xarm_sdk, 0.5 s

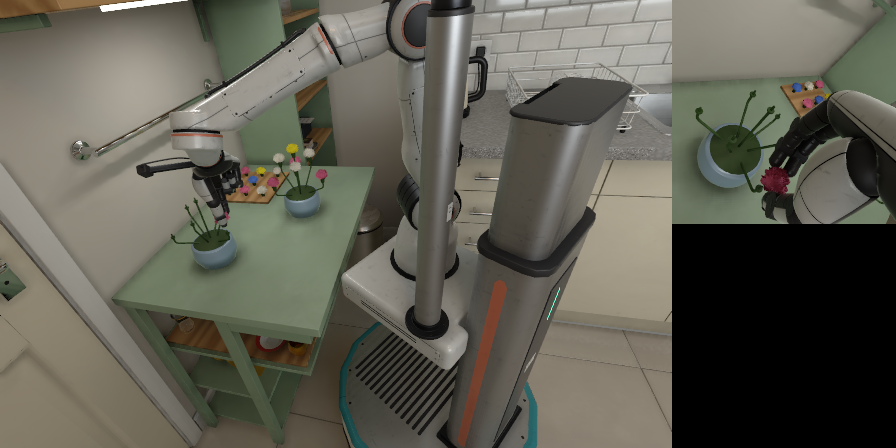R 444 334 184, 2 0 -100, 93 -37 2, 29, tips 22 39 177, 34 91 178, 9 90 178, -14 61 79, -31 59 72. Base. Camera -313 560 633, 64 -50 -58, -67 -74 -11
arm.set_servo_cartesian([443.8, 333.7, 183.6, 178.8, -0.2, 68.3])
arm.set_gripper_position(183)
arm.move_thumb(21.6, 39.4, 176.5)
arm.move_index(33.7, 90.5, 178.4)
arm.move_middle(9.2, 89.6, 177.8)
arm.move_ring(-14.4, 60.9, 79.5)
arm.move_little(-31.1, 59.3, 72.0)
base.move(0.0, 0.0, 0.0)

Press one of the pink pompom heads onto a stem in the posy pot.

arm.set_servo_cartesian([448.0, 333.3, 169.1, 179.1, -0.5, 68.3])
arm.set_gripper_position(91)
arm.move_thumb(24.5, 66.5, 168.5)
arm.move_index(31.4, 75.9, 174.0)
arm.move_middle(8.6, 76.8, 172.5)
arm.move_ring(-14.8, 60.7, 79.9)
arm.move_little(-30.5, 59.3, 71.9)
